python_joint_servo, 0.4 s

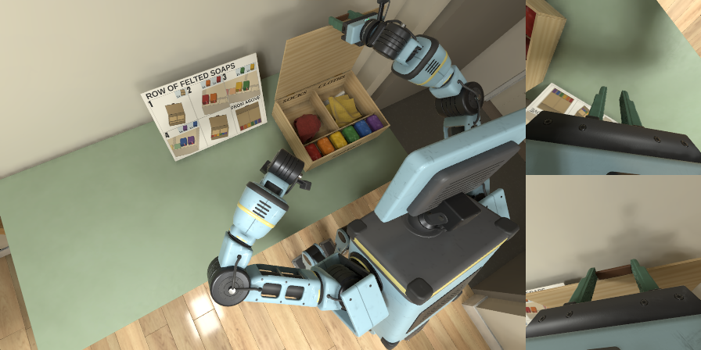R joints 147 17 -86 63 57 -68 52, 763 -132 1247, 91 -4 -42, -4 -100 0, 60. L joints 146 58 -87 116 -75 101 84, 452 276 1045, 15 0 -99, -41 91 -6, 24. Torso joints 343. Base. Camera 290 486 1868, 22 -23 -95, -49 -87 10
right.servo_j([2.570, 0.299, -1.506, 1.092, 1.003, -1.190, 0.909])
right.gripper.move(0.060)
left.servo_j([2.544, 1.018, -1.511, 2.028, -1.307, 1.771, 1.471])
left.gripper.move(0.024)
torso.move(0.343)
base.move(0.000, 0.000, 0.000)

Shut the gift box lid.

right.servo_j([2.620, 0.381, -1.500, 1.301, 1.075, -1.327, 0.975])
right.gripper.move(0.057)
left.servo_j([2.545, 1.019, -1.510, 2.028, -1.307, 1.771, 1.470])
